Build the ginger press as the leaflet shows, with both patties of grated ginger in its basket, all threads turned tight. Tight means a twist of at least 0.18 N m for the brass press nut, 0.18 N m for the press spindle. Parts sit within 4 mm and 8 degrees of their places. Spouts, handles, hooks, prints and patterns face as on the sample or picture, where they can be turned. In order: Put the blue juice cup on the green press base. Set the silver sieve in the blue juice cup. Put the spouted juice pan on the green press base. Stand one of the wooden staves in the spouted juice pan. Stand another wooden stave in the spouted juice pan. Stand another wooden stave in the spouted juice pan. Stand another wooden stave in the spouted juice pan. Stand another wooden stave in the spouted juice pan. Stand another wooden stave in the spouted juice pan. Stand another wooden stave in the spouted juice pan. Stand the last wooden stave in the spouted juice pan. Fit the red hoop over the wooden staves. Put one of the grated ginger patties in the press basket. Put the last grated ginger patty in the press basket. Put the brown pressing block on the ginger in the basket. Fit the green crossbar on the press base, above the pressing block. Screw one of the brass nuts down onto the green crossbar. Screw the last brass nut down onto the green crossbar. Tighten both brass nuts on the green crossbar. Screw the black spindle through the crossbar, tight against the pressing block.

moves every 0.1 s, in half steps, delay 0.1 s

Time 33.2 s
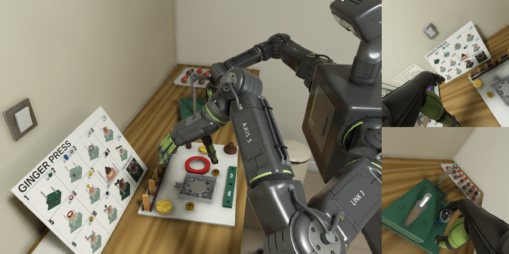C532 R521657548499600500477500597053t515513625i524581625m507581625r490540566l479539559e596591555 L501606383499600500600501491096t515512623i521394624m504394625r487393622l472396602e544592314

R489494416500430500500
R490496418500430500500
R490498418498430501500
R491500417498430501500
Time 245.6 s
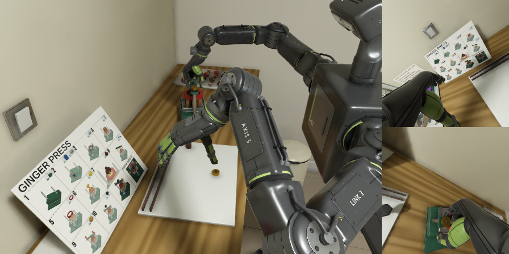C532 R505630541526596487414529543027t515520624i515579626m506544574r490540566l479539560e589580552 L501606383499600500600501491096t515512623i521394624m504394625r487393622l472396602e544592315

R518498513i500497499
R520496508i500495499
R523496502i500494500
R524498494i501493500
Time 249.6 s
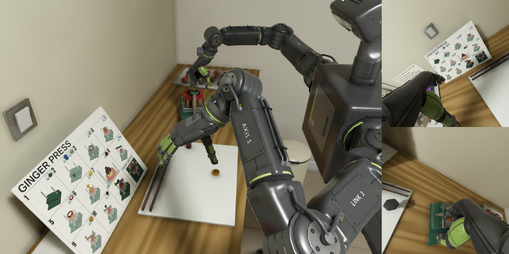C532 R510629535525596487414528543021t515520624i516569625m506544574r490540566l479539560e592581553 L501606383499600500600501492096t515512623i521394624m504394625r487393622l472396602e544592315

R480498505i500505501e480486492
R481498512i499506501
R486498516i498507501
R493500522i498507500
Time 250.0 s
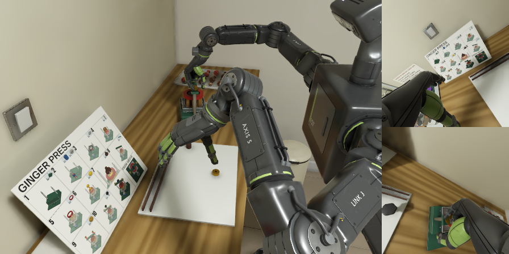C532 R505629537525596487414529543023t515520624i516573626m506544574r490540566l479539560e589579552 L501606383499600500600501492096t515512623i521394624m504394625r487393622l472396602e544592315

R499498525i498505500
R508498525
R515498521
R519498515i499497499
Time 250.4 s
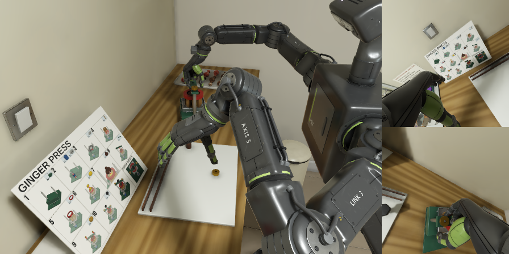C532 R506629542525596487414528543027t515520624i514580626m506544574r490540566l479539560e590580553 L501606383499600500600501491096t515512623i521394624m504394625r487393622l472396602e544592315

R522496507i500496499
R522496500i500495499
R523498493i501494500
R522498486i501493500
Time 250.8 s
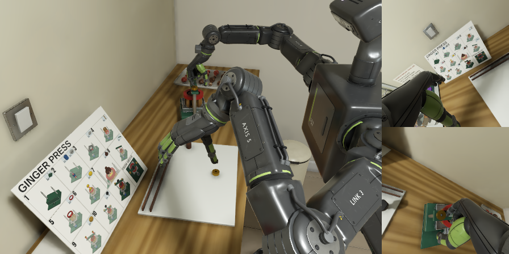C532 R510629544525596487414528543027t515520624i513579625m506544574r490540566l479539560e594581554 L501606383499600500600501491096t515512623i521394624m504394625r487393622l472396602e544592315

R520496481i502492500
R516496474i502491499
R507496470i502492499
R497496468
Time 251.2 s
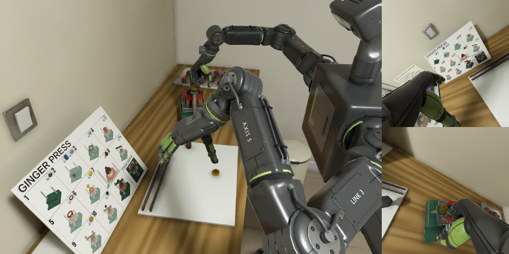C532 R513629540525596487414528544022t515520624i515570624m506543574r490540566l479539560e596582555 L502606383499600500600501491096t515512623i521394624m504394625r487393622l472396602e544592314

R489498474i501499500
R484500481i501501501
R481498489i500503501
R482498496i500504501
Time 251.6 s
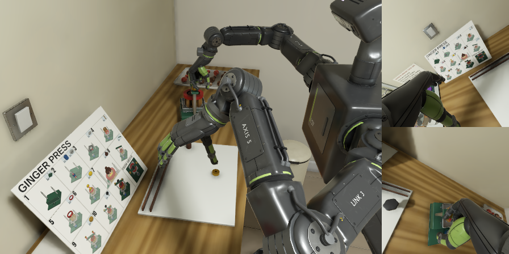C532 R510629535525596487414529543021t515520624i516569625m506544574r490540566l479539560e592580553 L501606383499600500600501492096t515512623i521394624m504394625r487393622l472396602e544592315

R490498498i499504501
Ri499505501
Ri499505500
Ri499505500
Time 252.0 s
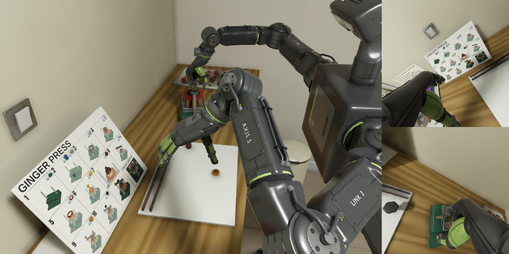C532 R508629535525596487414528543022t515520624i516571626m506544574r490540566l479539560e591580553 L501606383499600500600501491096t515512623i521394624m504394625r487393622l472396602e544592315

R499498503i499505500
R493500508i498506500
R486502512
R486500516i498505500
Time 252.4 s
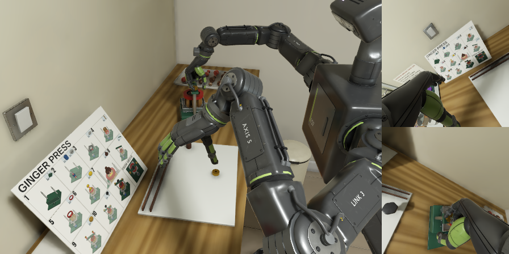C532 R506629536525596487414528543024t515520624i516574625m506544574r490540566l479539560e589580552 L501606383499600500600501491096t515512623i521394624m504394625r487393622l472396602e544592315

R493500522e494492496
R501498524
R507498523
R514498520i500497500
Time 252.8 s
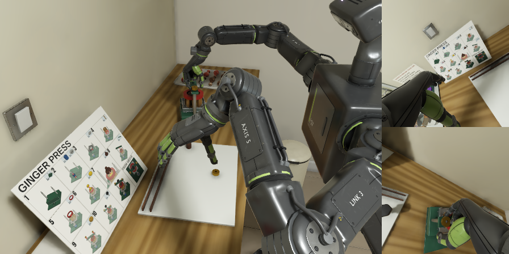C532 R505629541525596487414528543027t515520624i514580625m506544574r490540566l479539560e590579552 L501606383499600500600501491096t515512623i521394624m504394625r487393622l472396602e544592315

R518498513i500496500
R521496505i500495500
R522498500i501494500
R524498494i501493500
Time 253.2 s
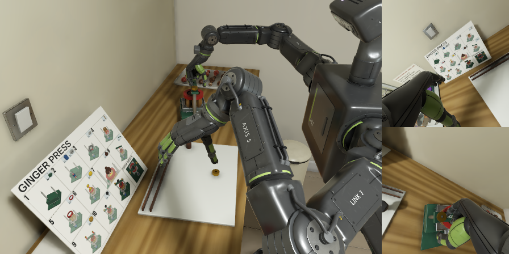C532 R509630544525596487414528543027t515520624i513580626m506544574r490540566l479539560e593581554 L501606383499600500600501491096t515512623i521394624m504394625r487393622l472396602e544592315

R522496486i502491500
R519496479
R514496475i502491499
R506496468i502493499
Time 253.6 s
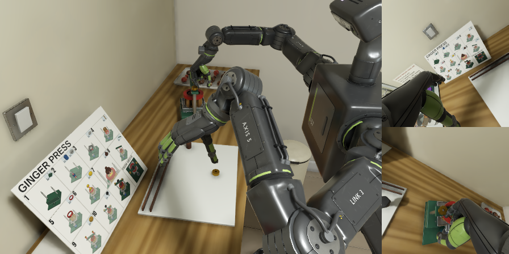C532 R513630542525596487415528544023t515520624i514573625m506543574r490540566l479539560e597582555 L502606384499600500600501491096t515512623i521394624m504394625r487393622l472396602e544592315

R499496467i502496499
R489500474
R484500481i500503501
R479498490i500505501
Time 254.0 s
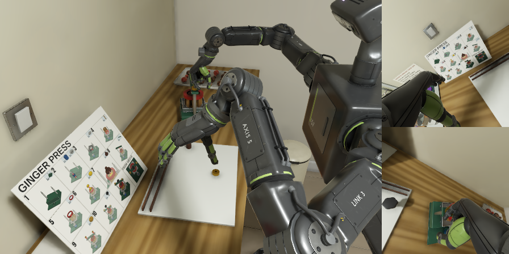C532 R511630536525596487414528543021t515520624i516567624m506544574r490540566l479539560e594581554 L501606383499600500600501492096t515512623i521394624m504394625r487393622l472396602e544592315

R479498497i500506501
R480500505i499507501
R484498508i499507501
R492498506
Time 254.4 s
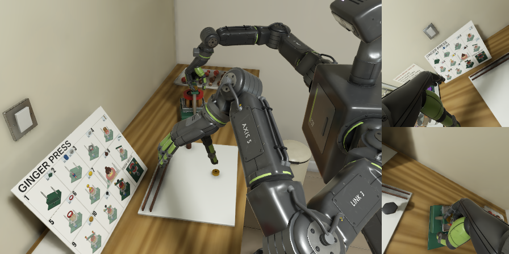C532 R506630536526596487414529543023t515520624i516572625m506544574r490540566l479539560e589580552 L501606383499600500600501491096t515512623i521394624m504394625r487393622l472396602e544592315

Ri498505500
hold
hold
R500496509
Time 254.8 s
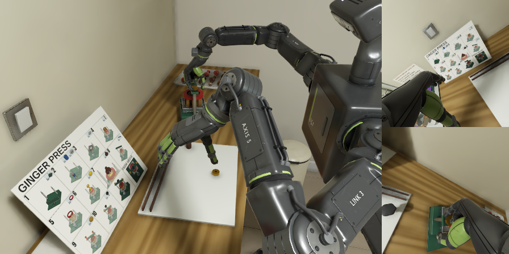C532 R506630536525596487414528543025t515520624i515576626m506544574r490540566l479539560e589580552 L501606383499600500600501491096t515512623i521394624m504394625r487393622l472396602e544592315

R496496518i499500500
R498498523
R506500524
R514500522i499498500
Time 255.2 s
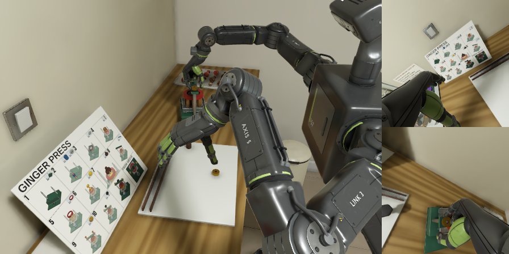C532 R505630540525596487414528543026t515520624i515578626m506544574r490540566l479539560e589580552 L501606383499600500600501491096t515512623i521394624m504394625r487393622l472396602e544592315

R520498517500500500500i499496499e511498504
R522496509i500494499
R525496501i500493499
R524498494i501493500
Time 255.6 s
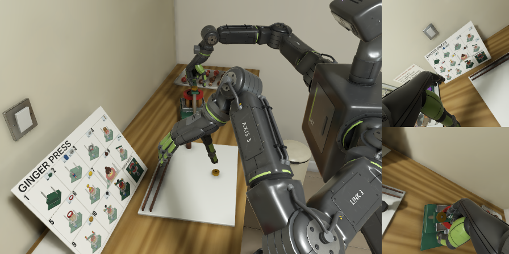C532 R509630544525596487414528543026t515520624i513578625m506544574r490540566l479539560e594581554 L501606383499600500600501491096t515512623i521394624m504394625r487393622l472396602e544592315

R520498487
R514496488i501494500
Ri502493499
hold
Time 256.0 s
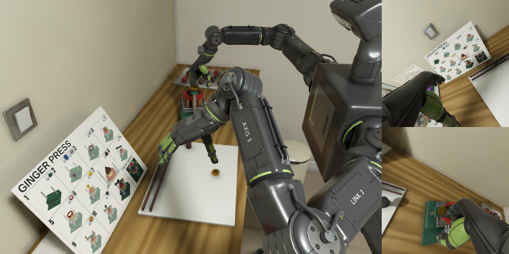C532 R512630543525596487414528543024t515520624i514574625m506543574r490540566l479539560e596582554 L501606383499600500600501491096t515512623i521394624m504394625r487393622l472396602e544592314

hold
hold
R505492484i502496500
R510492475
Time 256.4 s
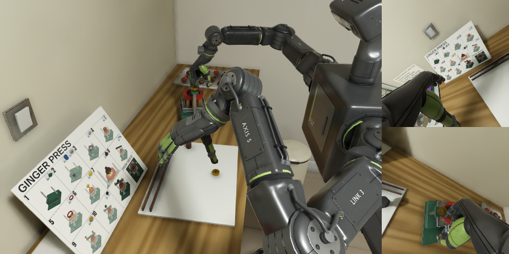C532 R512630543526596487415529544024t515520624i514573625m506543574r490540566l479539560e596582554 L501606383499600500600501491096t515512623i521394624m504394625r487393622l472396602e544592314

R506492468
R498494465
R490498471i501502501
R484500481i501504501
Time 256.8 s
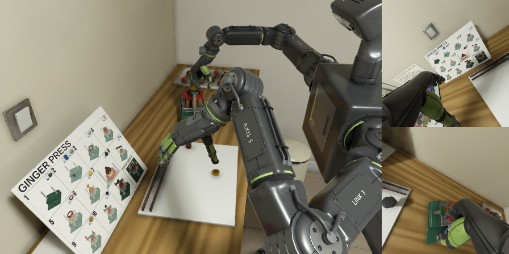C532 R512629537525596487414528543021t515520624i516568625m506544574r490540566l479539560e595581554 L501606383499600500600501492096t515512623i521394624m504394625r487393622l472396602e545592314

R481498489i500505501
R480498497i499505500
R482498505i499506500
R483498511
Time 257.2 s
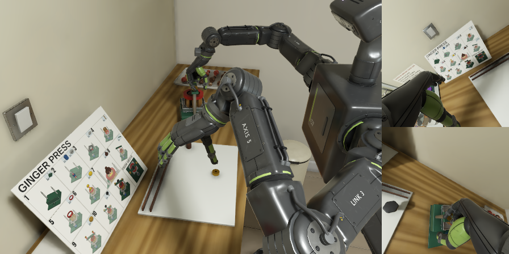C532 R507629536526596487414529542022t515520624i517569625m506544574r490540566l479539560e591580553 L501606383499600500600501491096t515512623i521394624m504394625r487393622l472396602e544592314

R486498516i498507501
R490498521i498507501
R499498525i497506501
R506500526
